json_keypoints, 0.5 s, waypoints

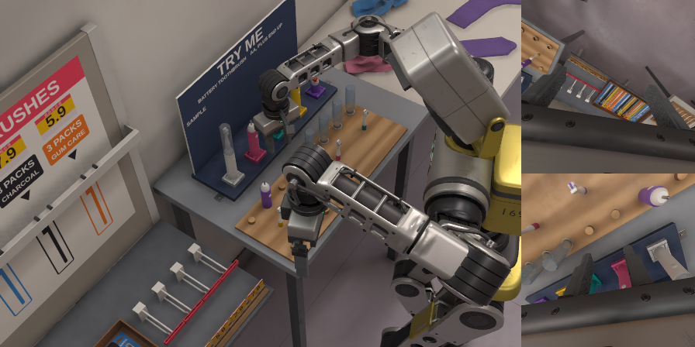R 495 -148 151, -1 0 -100, 63 78 0, 43. L 292 340 476, 0 0 -100, 0 100 0, 110. Base. Camera 114 1000 1514, 23 -59 -77, -96 -27 -8
{"right": {"points": [496.2, -147.7, 270.9, 475.7, -172.0, 151.0, 515.1, -123.2, 150.8]}, "left": {"points": [292.0, 340.2, 596.3, 292.1, 405.2, 476.3, 292.2, 275.2, 476.3]}, "base": [0.0, 0.0, 0.000]}

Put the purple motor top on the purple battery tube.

{"right": {"points": [511.8, -51.1, 263.0, 488.5, -72.4, 143.1, 533.8, -29.1, 143.0]}, "left": {"points": [292.1, 340.7, 596.1, 292.1, 405.5, 476.1, 292.2, 275.5, 476.2]}, "base": [0.0, 0.1, 0.000]}
